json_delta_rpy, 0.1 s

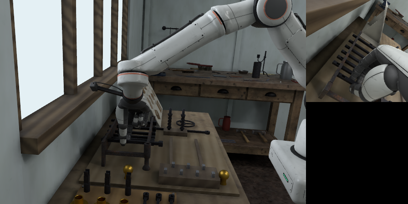R 708 7 100, 8 0 -100, 11 -99 1, 5, tips 21 54 177, 33 80 178, 9 80 178, -15 61 79, -31 60 72. Base. Camera 476 891 481, 15 -96 -26, -98 -16 5

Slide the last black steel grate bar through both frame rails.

{"arm": {"position": {"x": 0.7, "y": 0.3, "z": -0.1}, "grip": 0.00}}
